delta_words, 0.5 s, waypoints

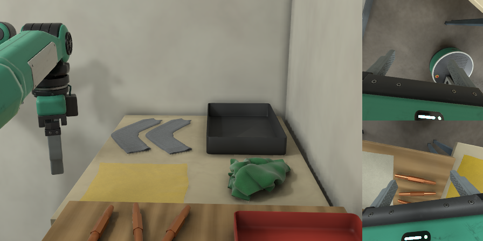R -237 289 764, 0 100 0, -28 0 96, 110. L -500 313 1281, 14 99 -7, 25 -11 -96, 110. Base. Camera 1290, 0 28 96, 100 1 0

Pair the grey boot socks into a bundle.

R right 0 tipaway 0 L right 35 down 27 away 13 tipnear 3 cw 6 tipright 7
